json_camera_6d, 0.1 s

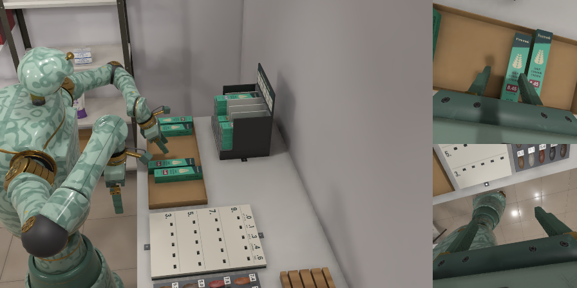R -262 135 1213, -1 80 59, 13 59 -80, 110. L -203 6 1762, 42 68 60, 14 60 -78, 54. Base. Camera 1140, 1 -80 -60
{"right": {"position": [-0.262, 0.135, 1.213], "rotation": [0.992, -0.066, 0.111, 0.128, 0.591, -0.796], "gripper": 0.110}, "left": {"position": [-0.203, 0.006, 1.762], "rotation": [0.896, -0.415, -0.159, 0.141, 0.604, -0.784], "gripper": 0.054}, "base": [0.000, 0.000, 0.000]}

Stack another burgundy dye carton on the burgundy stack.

{"right": {"position": [-0.261, 0.135, 1.213], "rotation": [0.992, -0.067, 0.110, 0.128, 0.591, -0.796], "gripper": 0.110}, "left": {"position": [-0.224, 0.030, 1.748], "rotation": [0.904, -0.400, -0.154, 0.132, 0.602, -0.788], "gripper": 0.054}, "base": [0.000, 0.000, 0.000]}
